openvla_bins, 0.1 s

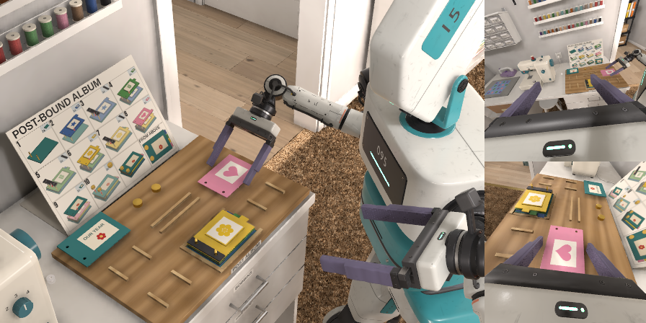R -35 25 1830, -49 87 -8, -79 -40 46, 113. L 169 117 1068, -78 -5 62, 56 -51 65, 128. Base. Camera 1279, -1 -75 -66

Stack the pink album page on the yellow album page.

128 128 128 128 127 127 179 128 128 128 128 128 128 255 128 128 128
